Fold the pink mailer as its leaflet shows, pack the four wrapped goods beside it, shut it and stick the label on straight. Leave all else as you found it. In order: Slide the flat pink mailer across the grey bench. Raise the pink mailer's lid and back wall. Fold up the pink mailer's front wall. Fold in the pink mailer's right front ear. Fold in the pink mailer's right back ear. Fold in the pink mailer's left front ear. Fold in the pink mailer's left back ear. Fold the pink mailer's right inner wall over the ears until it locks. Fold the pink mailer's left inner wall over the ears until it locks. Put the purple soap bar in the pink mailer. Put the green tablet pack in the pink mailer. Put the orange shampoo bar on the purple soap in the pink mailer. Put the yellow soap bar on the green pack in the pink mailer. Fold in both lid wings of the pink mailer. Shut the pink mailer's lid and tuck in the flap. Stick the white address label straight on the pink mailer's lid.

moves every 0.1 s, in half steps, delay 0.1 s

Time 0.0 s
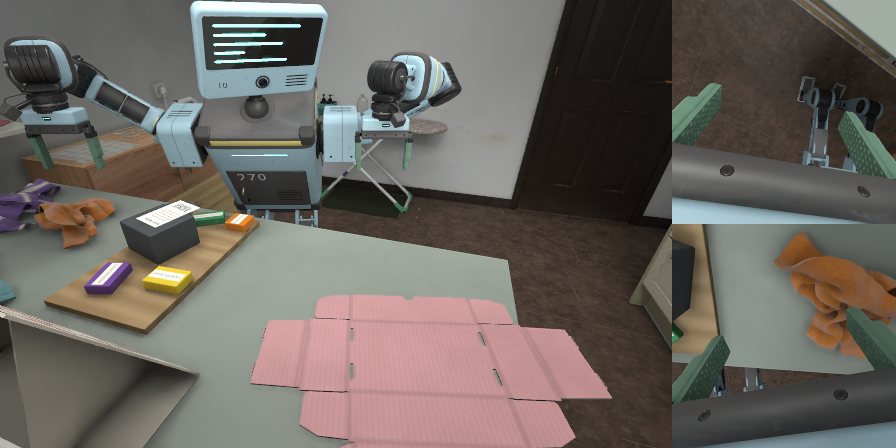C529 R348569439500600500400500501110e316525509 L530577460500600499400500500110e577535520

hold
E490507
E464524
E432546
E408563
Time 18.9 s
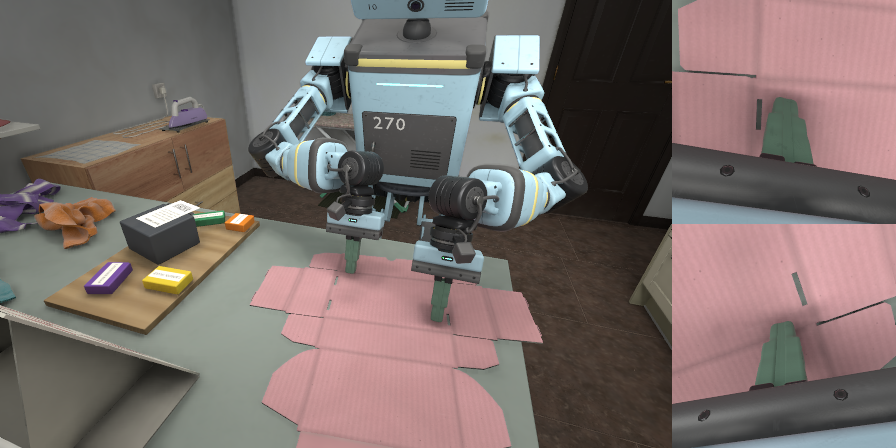C529 R507613399491596473405501532000e457569468 L545612362489594466405501532000e616573420

R488516580514500498500e464512533 L478518568510500497500
R488516578512500498500e467514534 L478518568510500497500
R489516577512500498500e469516535 L478518568510500499500
R490516579512500498500e470516537 L478518568
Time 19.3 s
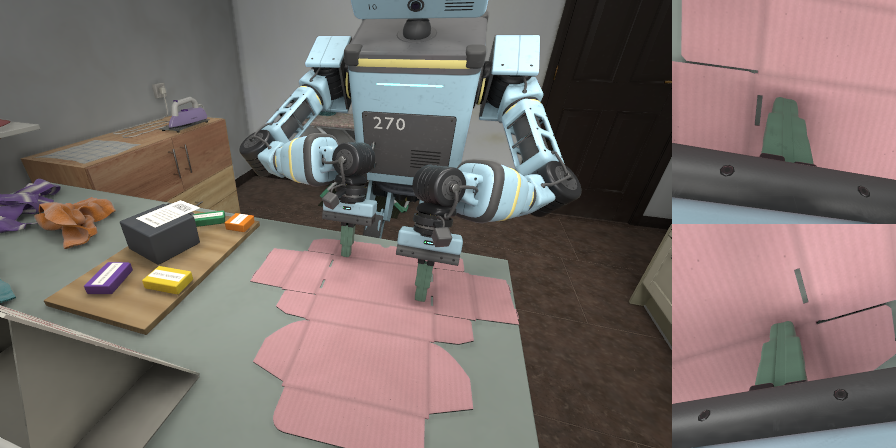C529 R505613415493598479405500532000e450571474 L540612376491595470405501531000e614576422

R491516575511500496500e472514537 L479518564508500498500
R492516553 L486518547
L492518521
R498516507504500501500
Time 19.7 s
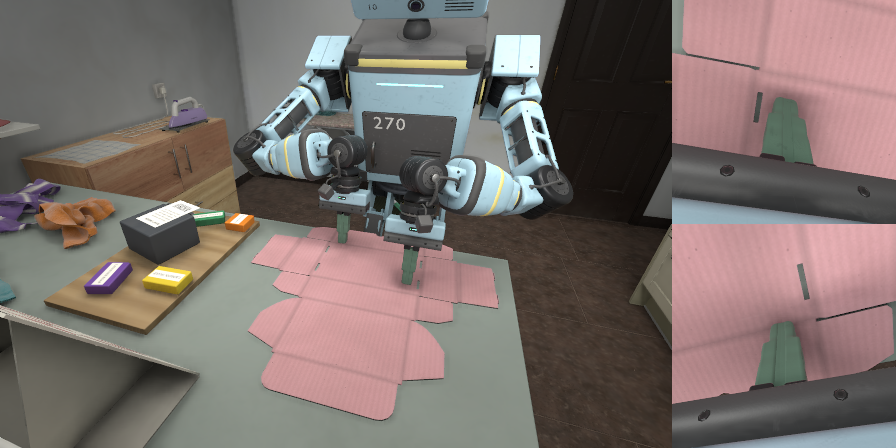C529 R503613429495599484405501532000e444573481 L536612387492596472405501531000e612579424

hold
hold
R498514501 L499518503
R501514502 L501518502
R506514517504500499500 L505518515504500499500
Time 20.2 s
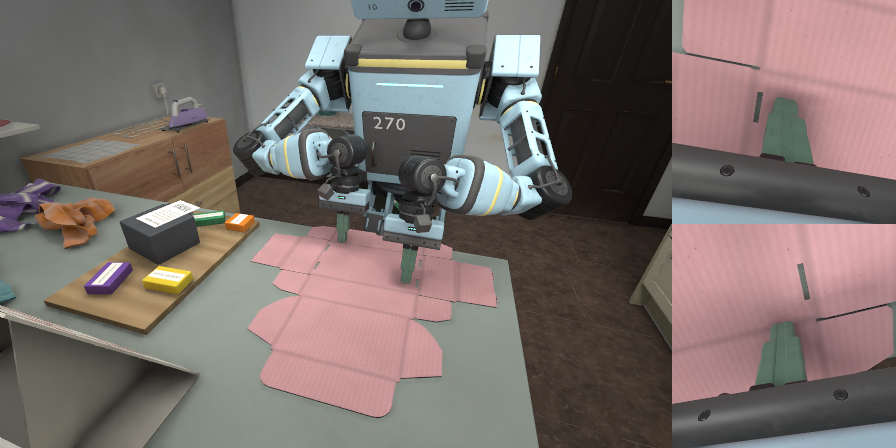C529 R503613429495599485405500532000e444573481 L536612388492596473405501531000e612579424

R514516535 L510518530506500498500
R512516532504500501500 L509518529
R506516517
L502518506504500499500
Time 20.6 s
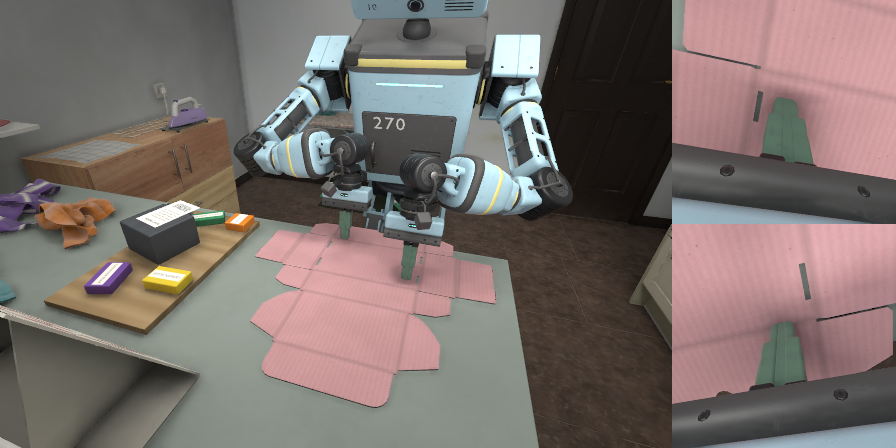C529 R505613433495599486405500533000e445575481 L537612391492596474405500531000e613580425

hold
R501512502 L501516502
R498486492e492474488 L501496489
R494458477500498500500e486442471 L500474468500500500540
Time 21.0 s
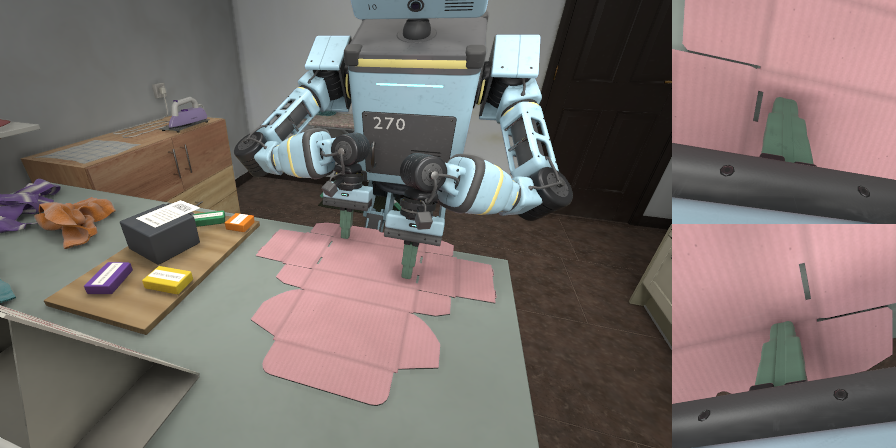C529 R506613433495599487405500533000e445575481 L537612391491596475405500531000e613580425

R488454439494500502500e495442466 L498472435497500503540
R484480413492500502500e513466468 L495490415497502505540
R481498397490500503500e522480470 L495502403497500503540
R481502390490500501500e525482469 L494504399495500504534
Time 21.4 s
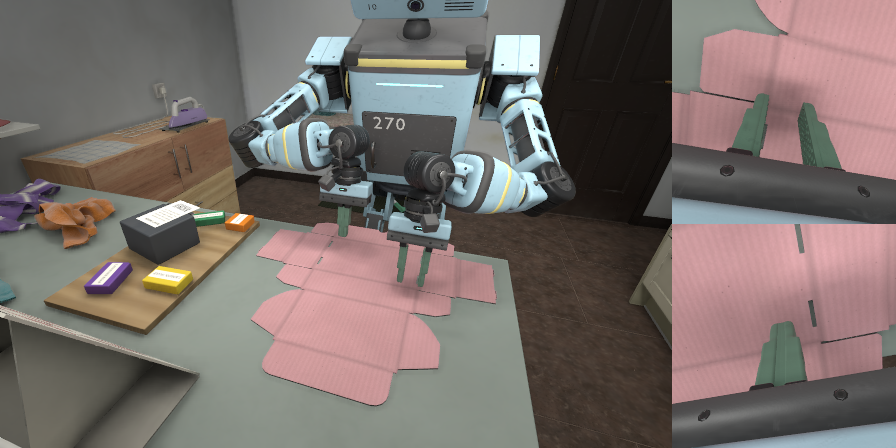C529 R503607422494599484405499532000e444565475 L537608379490596474405499532036e611575422

R481500390490500501500 L493504401494500506500
R480500393489500504500 L495504401494500506500
R479500391489498504500 L494504399496502506500
R481500390489498504500 L494504405495502504500
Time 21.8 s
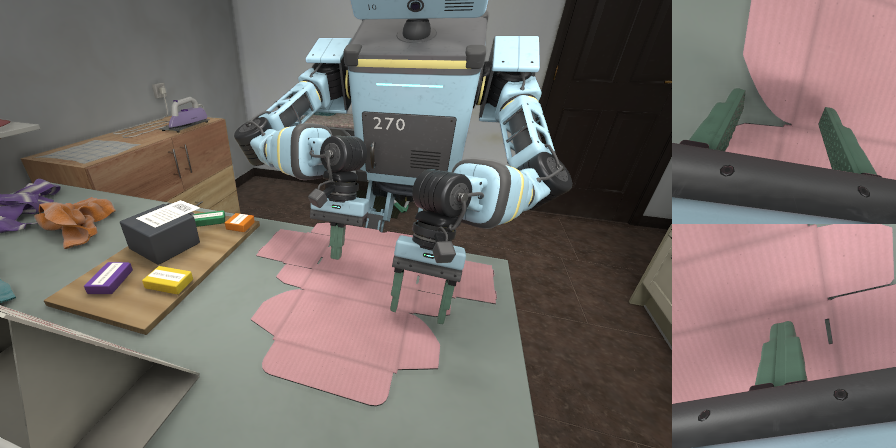C529 R499607399492597477405500532000e451561467 L536609358487595471405496532070e605569419

R480500389489500504500 L497502438
R482500392489500504500e560472459 L498502475
R483500403490500501500
R484502413490500501500
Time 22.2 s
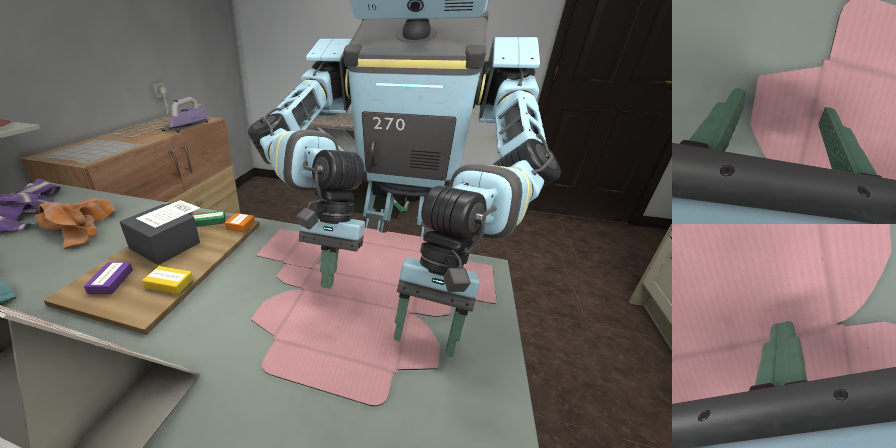C529 R495607375490595470405500532000e463556459 L535609344485594469406495533070e597562417

R488514430492500502500
R493526454494500502500
R497540478496500501500
R498548494 L501500502
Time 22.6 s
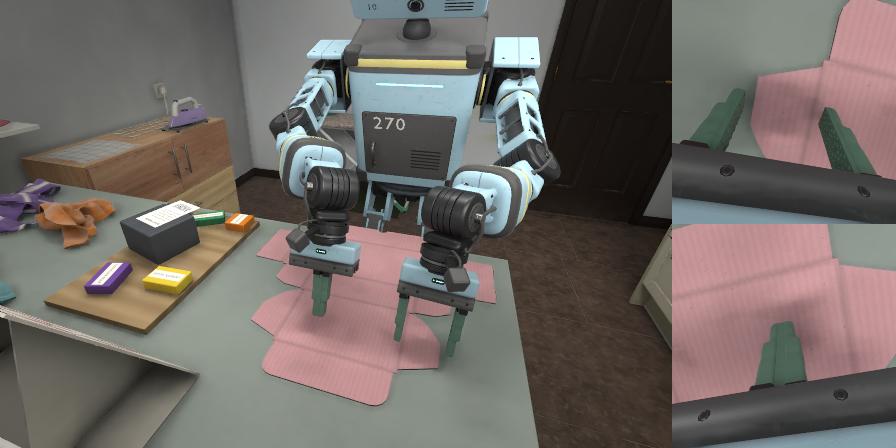C529 R492610360489593466405500532000e478553453 L536609344485594469406496533070e597562417

R500540500
R501528502
hold
hold
